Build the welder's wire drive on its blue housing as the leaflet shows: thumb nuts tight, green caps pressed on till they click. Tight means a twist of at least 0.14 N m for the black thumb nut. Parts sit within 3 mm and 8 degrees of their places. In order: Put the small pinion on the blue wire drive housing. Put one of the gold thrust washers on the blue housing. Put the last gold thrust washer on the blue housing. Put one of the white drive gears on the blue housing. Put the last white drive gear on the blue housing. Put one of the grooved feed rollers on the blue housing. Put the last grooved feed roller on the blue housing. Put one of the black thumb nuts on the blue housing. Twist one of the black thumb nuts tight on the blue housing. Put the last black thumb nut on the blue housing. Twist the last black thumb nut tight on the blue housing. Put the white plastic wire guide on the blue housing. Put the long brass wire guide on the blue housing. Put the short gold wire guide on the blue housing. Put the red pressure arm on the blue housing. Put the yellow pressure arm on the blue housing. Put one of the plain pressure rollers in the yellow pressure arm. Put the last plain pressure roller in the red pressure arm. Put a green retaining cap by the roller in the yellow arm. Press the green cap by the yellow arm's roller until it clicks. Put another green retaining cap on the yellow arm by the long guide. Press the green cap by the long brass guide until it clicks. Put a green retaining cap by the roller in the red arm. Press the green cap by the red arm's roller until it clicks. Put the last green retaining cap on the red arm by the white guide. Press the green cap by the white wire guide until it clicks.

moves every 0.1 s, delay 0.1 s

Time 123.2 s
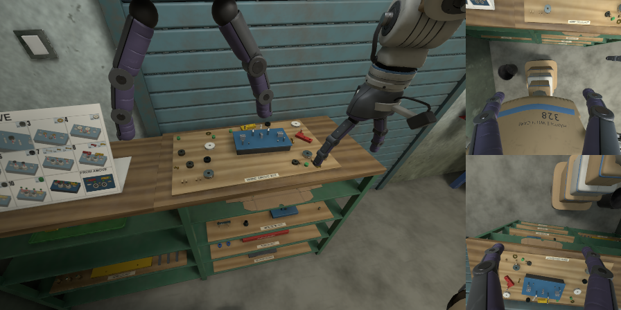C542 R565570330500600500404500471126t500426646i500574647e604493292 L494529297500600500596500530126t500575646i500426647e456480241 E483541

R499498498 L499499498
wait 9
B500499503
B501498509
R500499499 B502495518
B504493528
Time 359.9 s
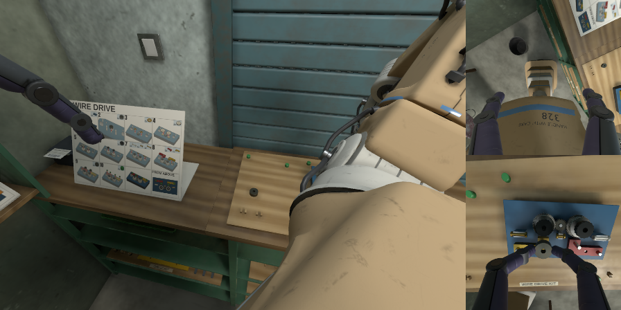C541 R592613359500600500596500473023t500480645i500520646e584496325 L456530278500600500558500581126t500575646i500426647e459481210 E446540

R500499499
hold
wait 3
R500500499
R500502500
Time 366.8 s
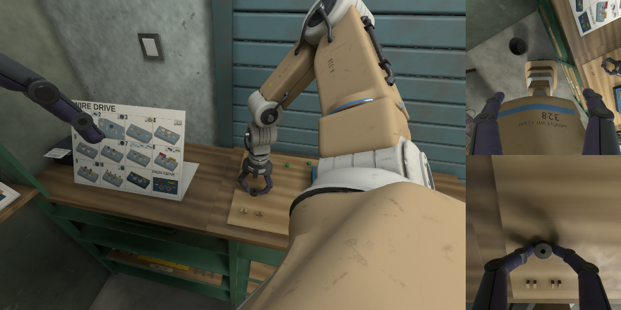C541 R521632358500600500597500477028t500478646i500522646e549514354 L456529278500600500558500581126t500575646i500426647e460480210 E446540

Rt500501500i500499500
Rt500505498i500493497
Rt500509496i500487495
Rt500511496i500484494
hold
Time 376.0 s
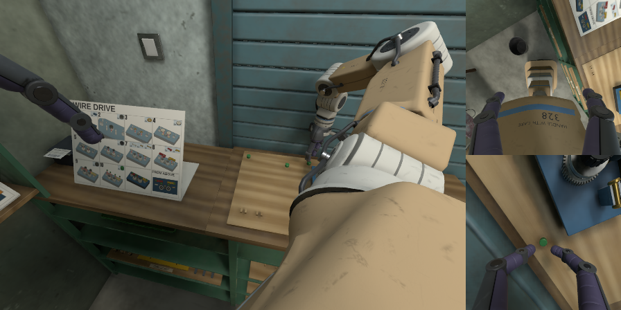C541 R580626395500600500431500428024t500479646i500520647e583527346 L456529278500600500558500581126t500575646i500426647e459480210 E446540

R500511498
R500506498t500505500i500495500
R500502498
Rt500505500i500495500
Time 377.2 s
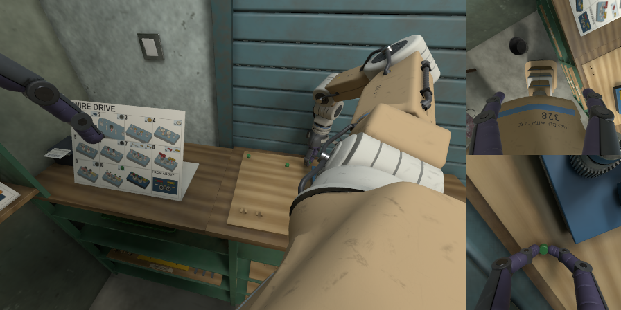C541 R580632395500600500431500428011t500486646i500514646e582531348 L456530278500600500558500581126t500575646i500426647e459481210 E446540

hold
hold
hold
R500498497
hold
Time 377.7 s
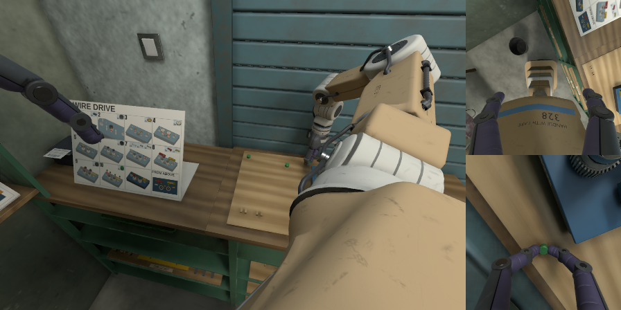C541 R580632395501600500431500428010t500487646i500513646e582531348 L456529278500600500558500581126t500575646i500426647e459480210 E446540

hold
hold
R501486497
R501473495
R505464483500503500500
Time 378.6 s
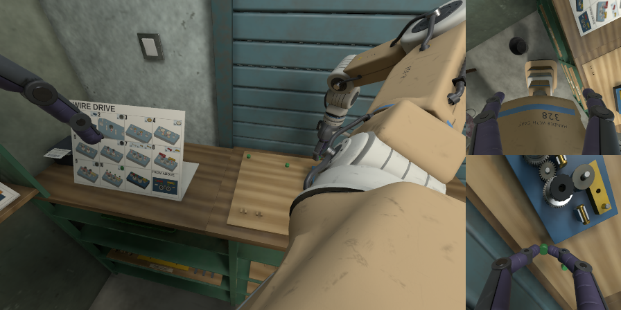C541 R583616384500600501425501434010t500487645i500514646e589515336 L456529278500600500558500581126t500575646i500426647e459480210 E446540

R517485447499513501500
R515496455499510501500
R512503464499507500500
R506507478
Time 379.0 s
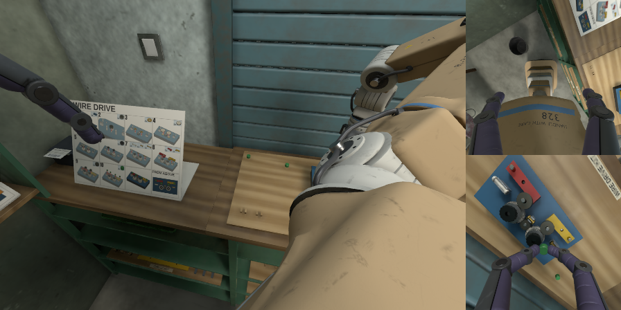C541 R590610364500600501414501449010t500487645i500514646e596505318 L456530278500600500558500581126t500575646i500426647e459481211 E446540

R503509489
R501506497
R500502499
hold
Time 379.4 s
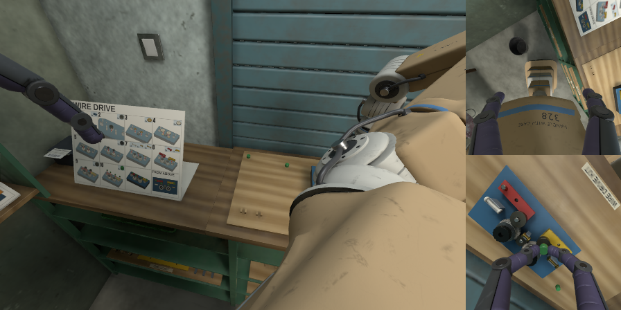C541 R592613358501600500413501451010t500487645i500514646e598506316 L456530278500600500558500581126t500575646i500426647e459481211 E446540

hold
hold
hold
hold
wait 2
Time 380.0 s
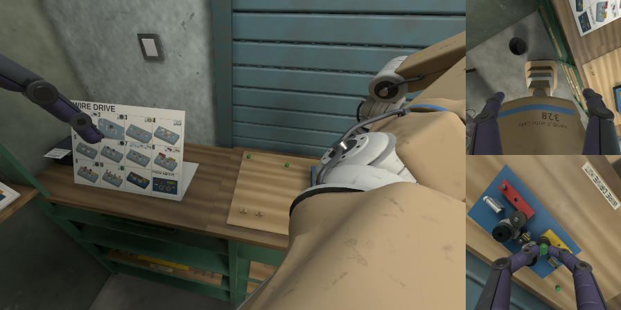C541 R592613358501600500413501451010t500487645i500514646e598506316 L456530278500600500558500581126t500575646i500426647e459481210 E446540

hold
hold
R500498499
hold
hold
R500499499
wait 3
R500499499
R500501500500500501500
R500502500
R500503500
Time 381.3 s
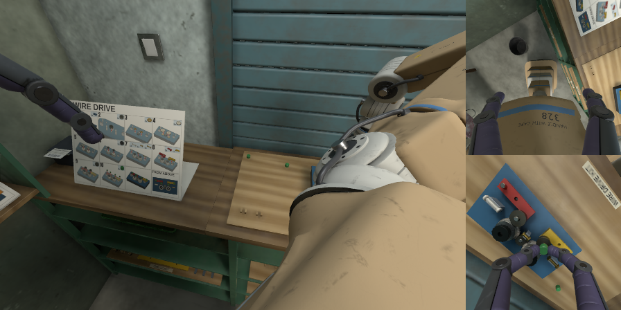C541 R592614359500600500413500451010t500487645i500514646e598506316 L456530278500600500558500581126t500575646i500426647e459481210 E446540

R501504499
R500505498
R500503498
R500501499
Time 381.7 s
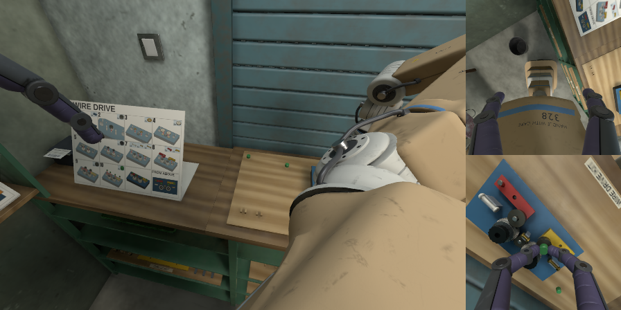C541 R592616359500600500413500451010t500487645i500514646e598508317 L456530278500600500558500581126t500575646i500426647e459481210 E446540

hold
hold
Rt500508497i500490496
Rt500503499i500496499
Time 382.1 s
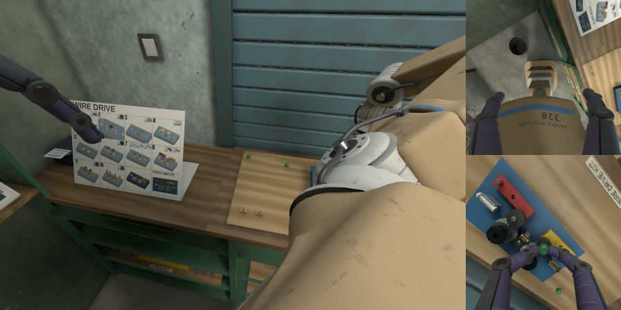C541 R592617359500600500413500451010t500487645i500514646e598508318 L456530278500600500558500581126t500575646i500426647e459481210 E446540

Rt500499500i500501500
R500498498t500497500i500503500
Rt500496500i500503500
hold
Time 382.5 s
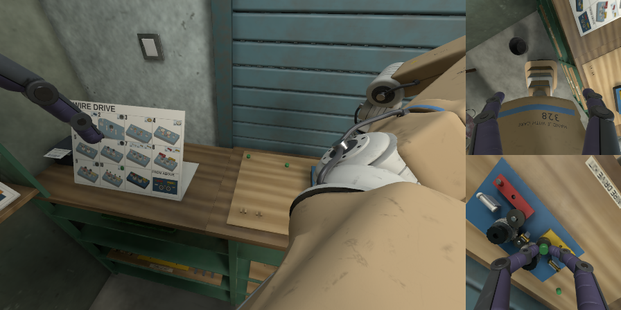C541 R592617359500600500413500451015t500484646i500516646e598508318 L456530278500600500558500581126t500575646i500426647e459481210 E446540

Rt500498500i500502500
Rt500498500
hold
R500497499i500501500
R500496499
R501492499
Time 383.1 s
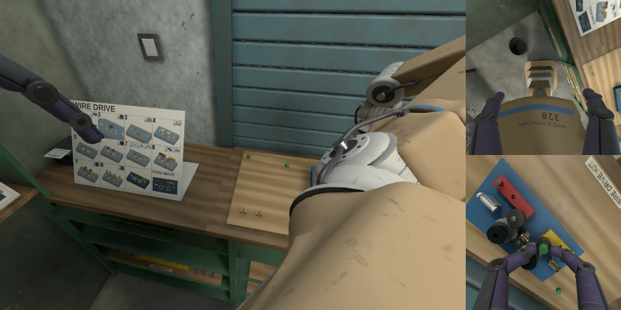C541 R592616359500600500413500451021t500481646i500518647e598508318 L456530278500600500558500581126t500575646i500426647e459481210 E446540

R500488498t500503500i500497500
R500488498t500504500i500495500
R499492499
Rt500504500i500495500
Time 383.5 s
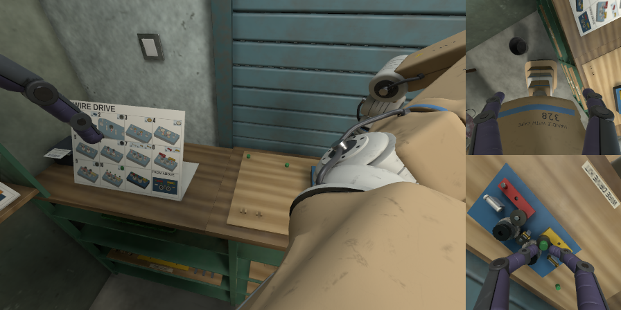C541 R592613359500600500413500451015t500484646i500516647e598506316 L456530278500600500558500581126t500575646i500426647e459481210 E446540

Rt500504500i500495500
Rt500504500i500495500
R500500498t500504500i500495500
Rt500504500i500495500
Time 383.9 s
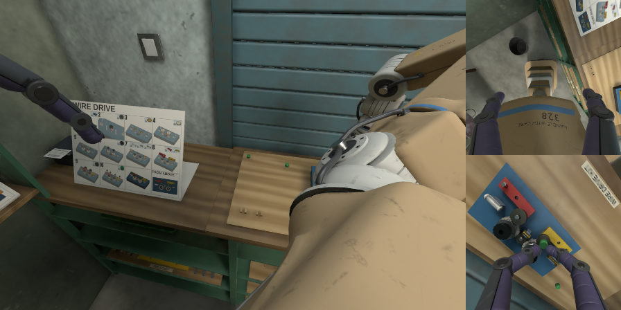C541 R592613359500600500413500451005t500488646i500510647e597506316 L456530278500600500558500581126t500575646i500426647e459481210 E446540

Rt500504500i500495500
R500500499t500504501i500496500
R500502499t500502500i500499499
R500503499t500505498i500491496
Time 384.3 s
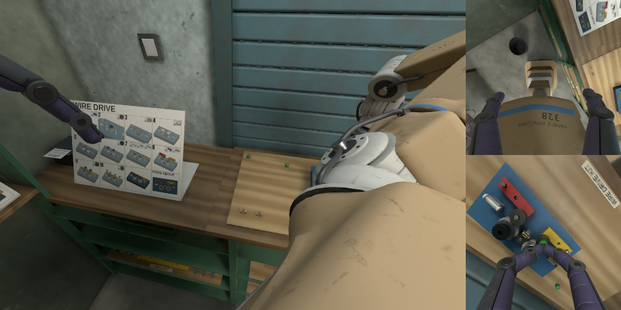C541 R592613359500600500413500451000t500492647i500507647e598506316 L456530278500600500558500581126t500575646i500426647e459481210 E446540

R501504499t500504498i500493497
R501504499i500493498
R501505499t500506498i500490497
R501505499
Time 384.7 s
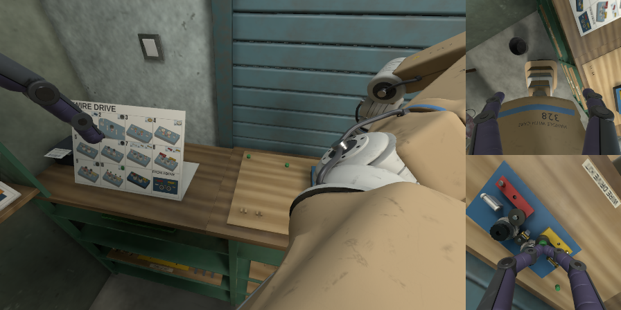C541 R592614360500600500413500451000t500493646i500506646e598507318 L456530278500600500558500581126t500575646i500426647e459481211 E446540

hold
hold
R501498499
R500492499
R497486502t500501499i500497498
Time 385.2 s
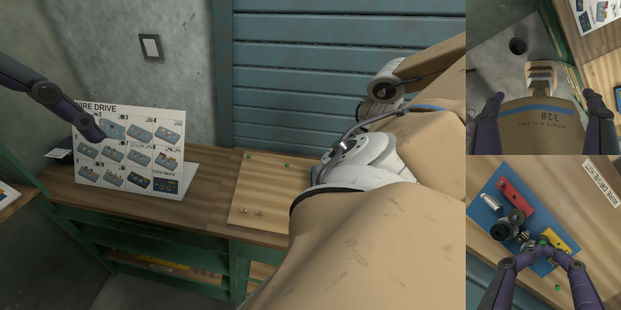C541 R592614360500600500413500451000t500493646i500505647e598507318 L456530279500600500558500581126t500575646i500426647e459481212 E446540

R490483507t500492499i500507499
R478491517t500487500i500514500
R468502529500499500500t500488500i500514500
R459512539
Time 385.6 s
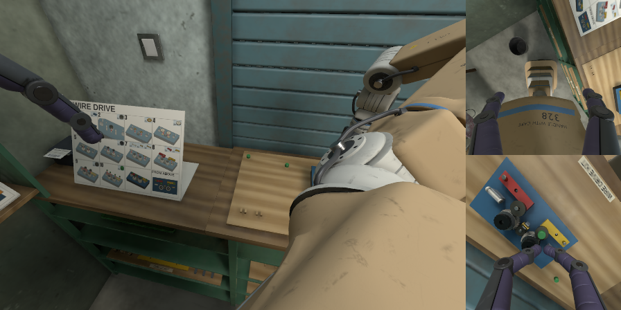C541 R587609363500600500413500451007t500486646i500510646e595505319 L456529278500600500558500581126t500575646i500426647e459481211 E446540

R456517542500498500500i500505500
R456518541
R459516537501498500500
R466513530
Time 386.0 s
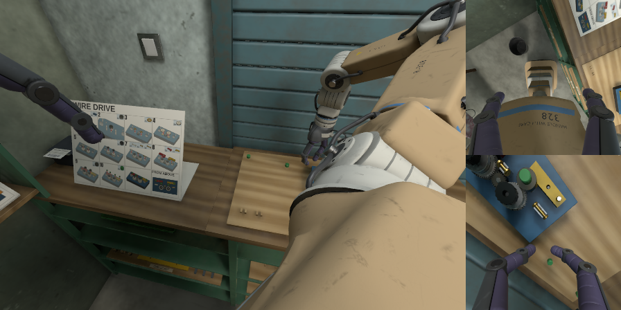C541 R570616380500600499414499449024t500479646i500520646e587515337 L456530278500600500558500581126t500575646i500426647e459481210 E446540

R473511524e484534525
R483508515e490528516
R491506508
R496503503
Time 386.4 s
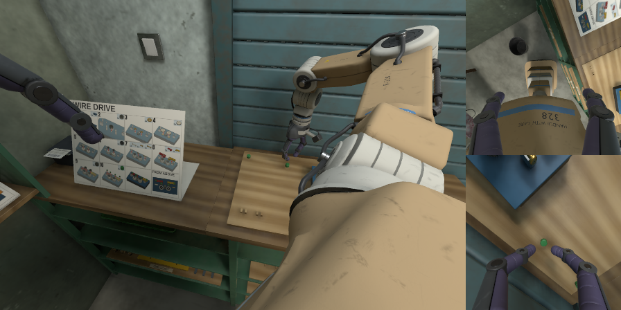C541 R558621391500600499414499448024t500479646i500520646e581528348 L456529278500600500558500581126t500575646i500426647e459480210 E446540

hold
R500498498
hold
hold
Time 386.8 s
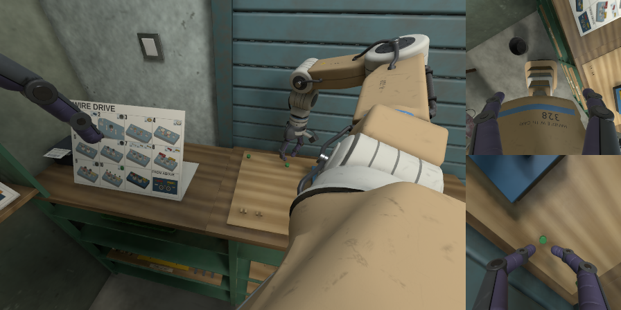C541 R557623392500600500414500448024t500479646i500520646e580530349 L456529278500600500558500581126t500575646i500426647e459480210 E446540

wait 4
R501498497
hold
hold
hold
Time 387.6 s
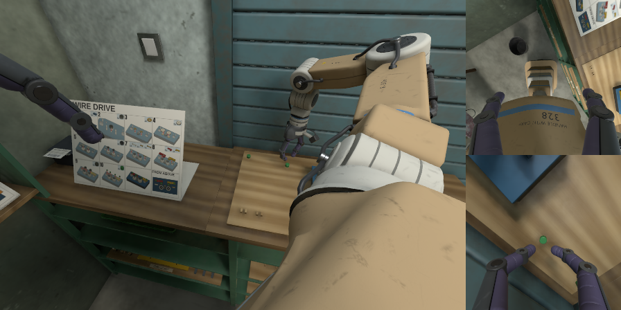C541 R557622392500600500414500448024t500479646i500520646e581529349 L456529278500600500558500581126t500575646i500426647e459480210 E446540

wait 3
R501508498
R501517498
R501520498
R501516498
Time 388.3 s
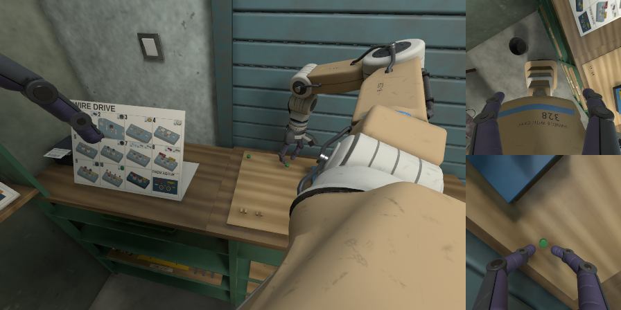C541 R557627392500600500414500448024t500479646i500520646e580532349 L456529278500600500558500581126t500575646i500426647e459480210 E446540

R501510498
R500506498t500505500i500496500
R500502498
Rt500505500i500496500
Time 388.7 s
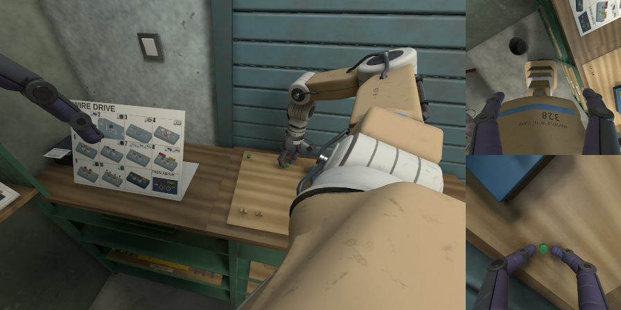C541 R557632392500600500414500448020t500482646i500519646e580535350 L456529278500600500558500581126t500575646i500426647e459480210 E446540

R501499498t500505500i500496500
Rt500505500i500496500
Rt500505500i500495500
Rt500503499i500497499
Rt500506497i500492497
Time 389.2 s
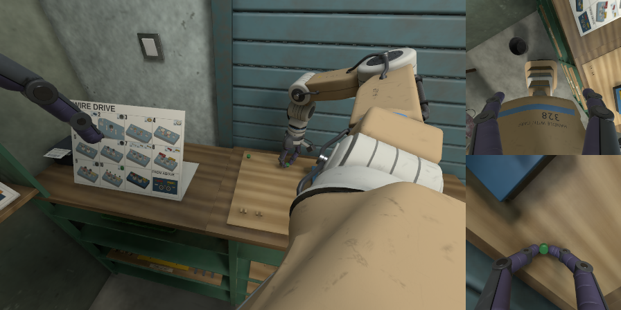C541 R557632392500600500414500448013t500485647i500515647e580536350 L456529278500600500558500581126t500575646i500426647e459480210 E446540

Rt500509495i500488494
Ri500488495
R500499497t500509496i500488495
Rt500509497
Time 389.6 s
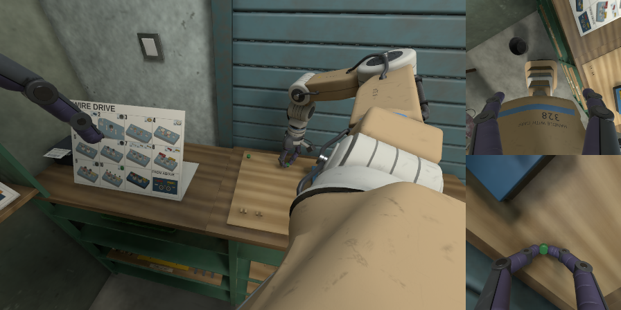C541 R557632392500600500414500448011t500486645i500514646e580536350 L456529278500600500558500581126t500575646i500426647e459480210 E446540

R500497497
R502490495
R506481490500499500500
R512474478500498500500
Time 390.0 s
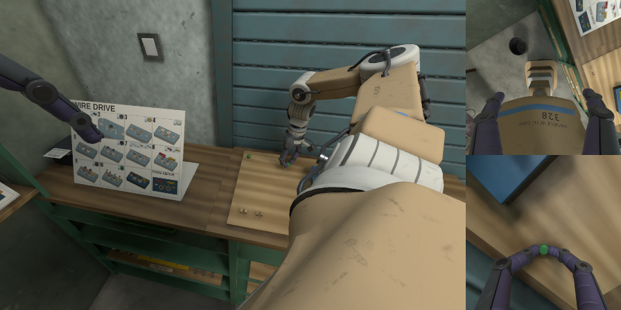C541 R558630391500600500415500448010t500486646i500514646e580534349 L456529278500600500558500581126t500575646i500426647e459480210 E446540

R520472465500497500500
R525471456500497500500
R528471452500497500500
R526477454499497501500
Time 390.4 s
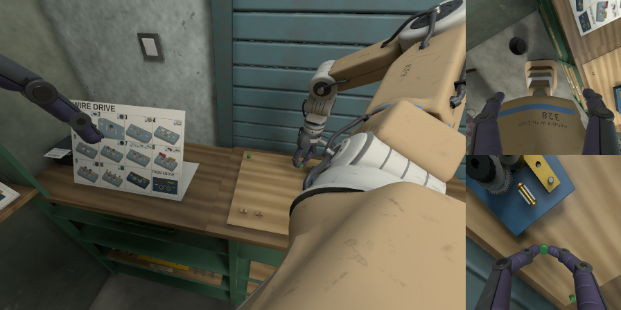C541 R566619377501600501417501445010t500487646i500514646e586517340 L456529278500600500558500581126t500575646i500426647e459480210 E446540

R524484458499497501500
R521492463499497500500
R517499470
R511504480499499500500
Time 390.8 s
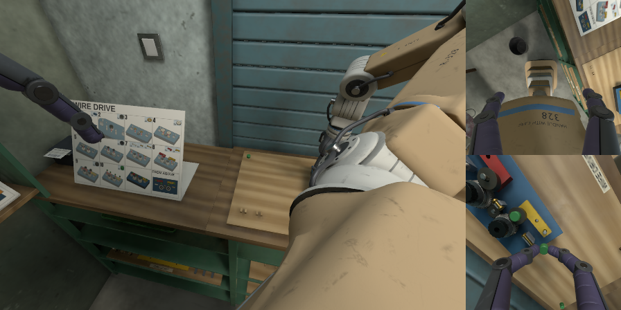C541 R575614361500600501419500441010t500487646i500514646e592506325 L456529278500600500558500581126t500575646i500426647e459481211 E446540

R505506490
R502504496
hold
hold
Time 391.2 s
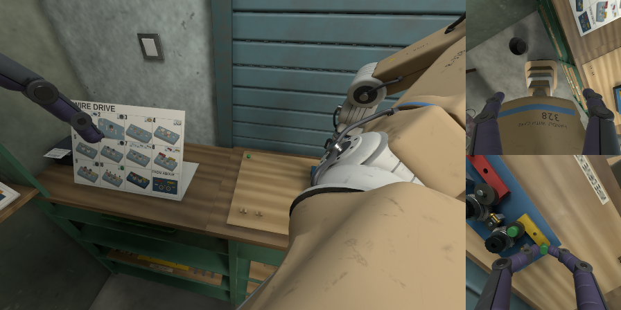C541 R577617357500600500419500441010t500487646i500514646e594505322 L456529278500600500558500581126t500575646i500426647e459481210 E446540

hold
hold
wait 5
R500498499
R500498500
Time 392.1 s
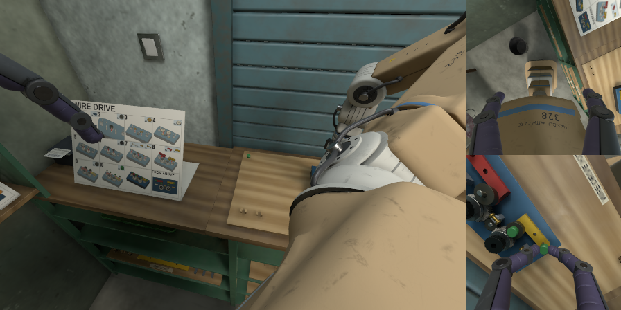C541 R577617357500600500419500441010t500487646i500514646e594505322 L456529278500600500558500581126t500575646i500426647e459481210 E446540

hold
R500499499
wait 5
R501499499500499500500
R501500499
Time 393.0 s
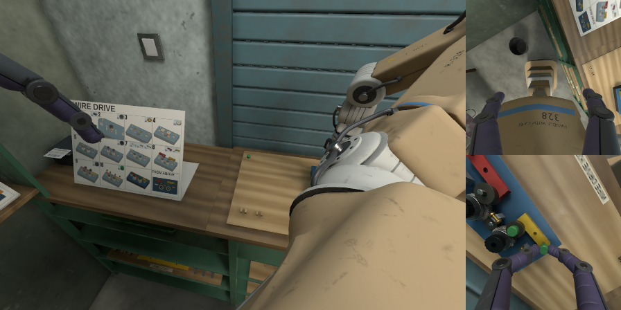C541 R577617358500600500419500441010t500487646i500514646e594506323 L456529278500600500558500581126t500575646i500426647e459481210 E446540

R501502499
R500503498
R500504498
R500504498
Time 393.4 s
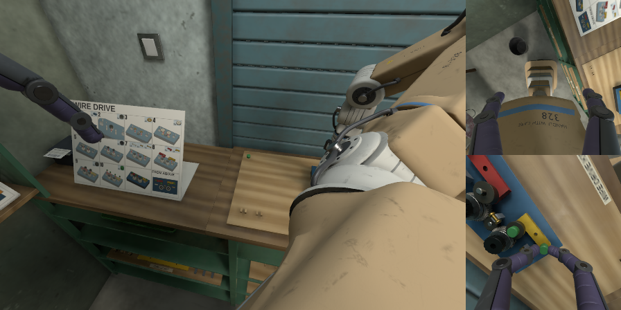C541 R578618358500600499420500440010t500487646i500514646e594506323 L456529278500600500558500581126t500575646i500426647e459481210 E446540

R500504499
hold
hold
hold
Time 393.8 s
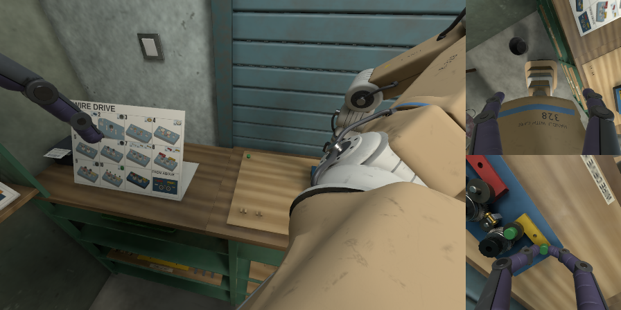C541 R578620358500600500420500440010t500487646i500514646e594508324 L456529278500600500558500581126t500575646i500426647e459481210 E446540

Rt500505498i500493497
Rt500501500i500499500
Rt500498500i500502500
Rt500496500i500503500
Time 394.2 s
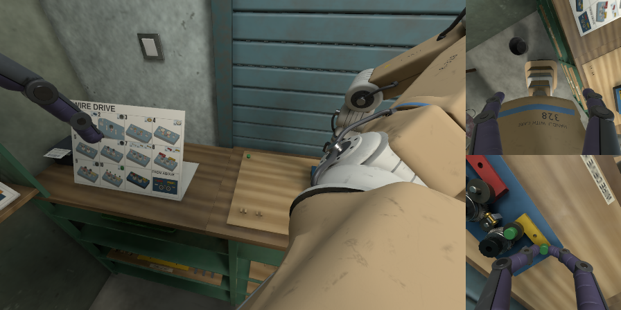C541 R578620358500600500420500440011t500486646i500515646e594508324 L456529278500600500558500581126t500575646i500426647e459481210 E446540

Ri500503500
hold
R500498499t500498500
Rt500498500
Ri500501500
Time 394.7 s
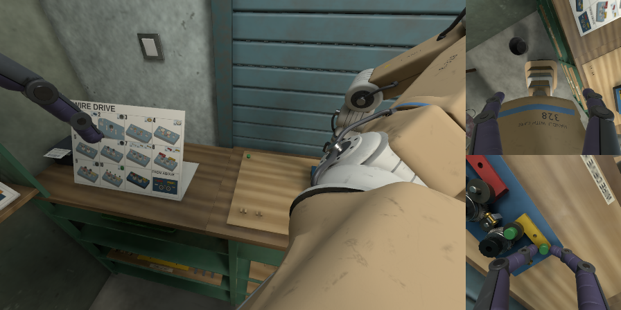C541 R578620358500600500420500440019t500482646i500518646e594508324 L456529278500600500558500581126t500575646i500426647e459481210 E446540

R500497498
R500494498
R500490499
R500488499t500505500i500496500
R500490498
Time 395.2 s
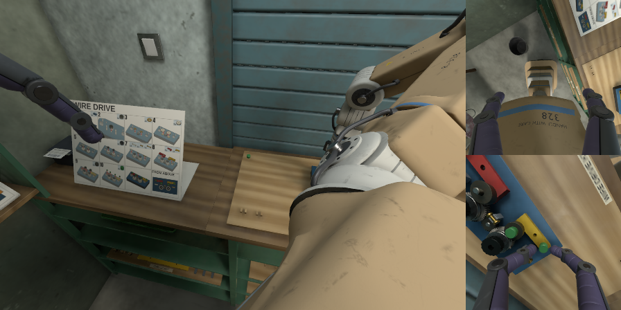C541 R578618358500600500420500440021t500481646i500519646e594506323 L456529278500600500558500581126t500575646i500426647e459481210 E446540

R500494498t500505500i500496500
Rt500505500i500496500
Rt500505500i500496500
R500499498t500505500i500496500
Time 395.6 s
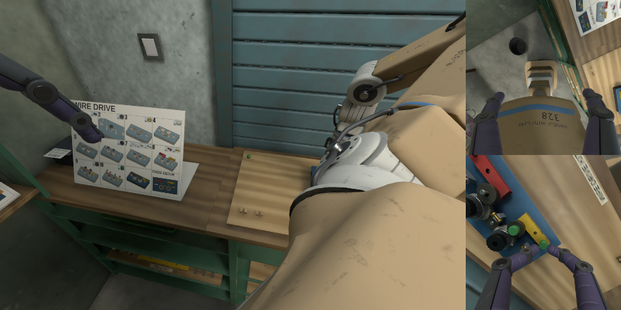C541 R577616358500600500420500440011t500487646i500514646e594505322 L456529278500600500558500581126t500575646i500426647e459481210 E446540

R500500498t500505500i500495500
Rt500505500i500495500
R500500499t500504500i500495500
R500501499i500495500
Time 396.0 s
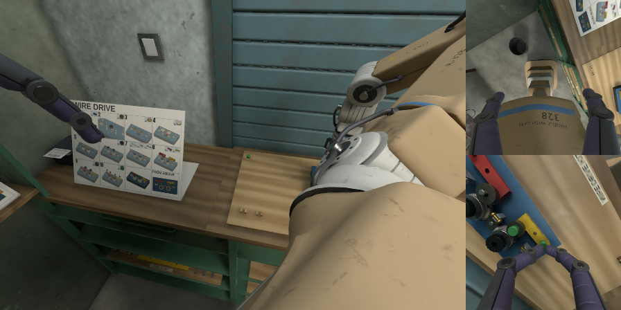C541 R577616357500600500420500440000t500493646i500509647e594505322 L456529278500600500558500581126t500575646i500426647e459481210 E446540

R500502499t500503499i500496499
R500503498t500507497i500491496
R500504498
R500505498
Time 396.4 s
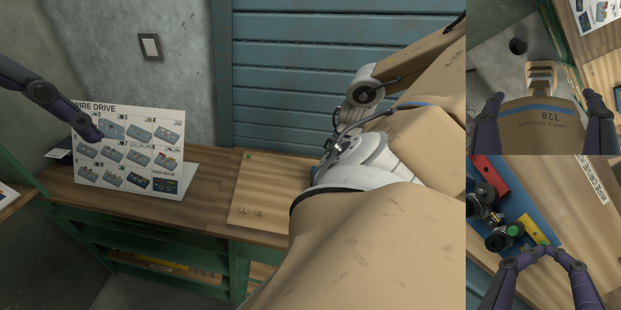C541 R578617358500600500420500440000t500494646i500508647e594506323 L456529278500600500558500581126t500575646i500426647e459481211 E446540

R500506498500500500500
hold
hold
R500499498
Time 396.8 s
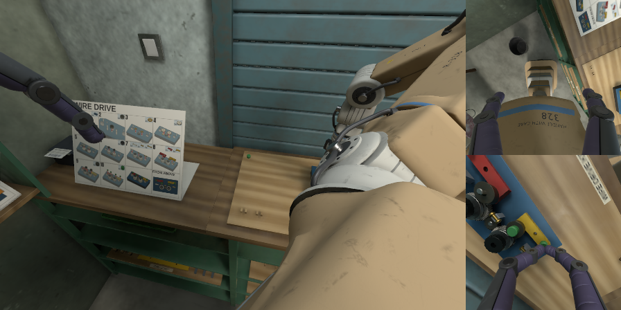C541 R578617358500600500420500440000t500494646i500509647e594506324 L456530278500600500558500581126t500575646i500426647e459481211 E446540

R499492499
R496486501t500501499i500495498
R490483505t500491500i500506499
R478490515500501500500t500485500i500512500
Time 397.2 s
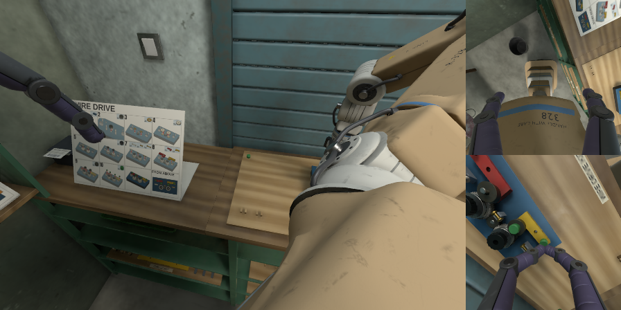C541 R577615358500600500420500440000t500495646i500508647e593504322 L456529278500600500558500581126t500575646i500426647e459481210 E446540

R467500527t500486500i500512500
R458506535500502500500i500509501
R453507539
R449507541501503500500
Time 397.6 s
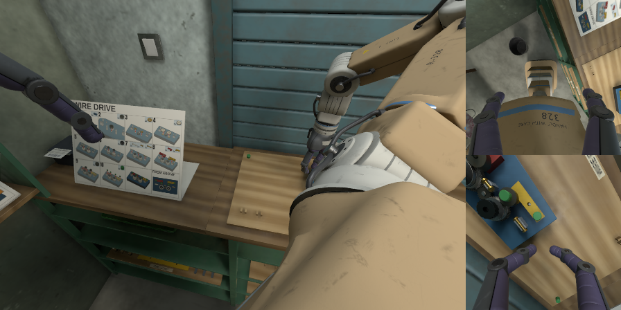C541 R565614369500600499419500441022t500480646i500519646e588508333 L456529278500600500558500581126t500575646i500426647e459481211 E446540

R450507539501503500500
R457506533501503500500
R464504528
R467503527502502501500
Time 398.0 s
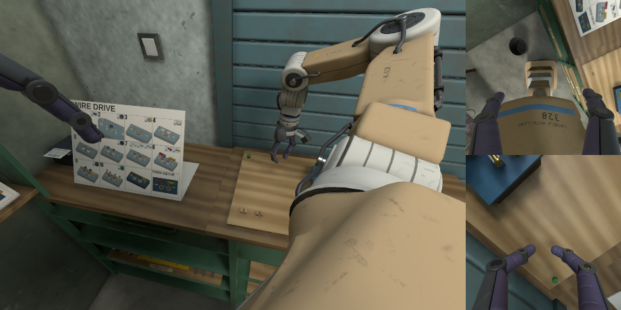C541 R545617385501600499417500445025t500479646i500520647e577522349 L456529278500600500558500581126t500575646i500426647e459480210 E446540

R463504530501502501500
R459505533
R461505529501500501500
R468504523
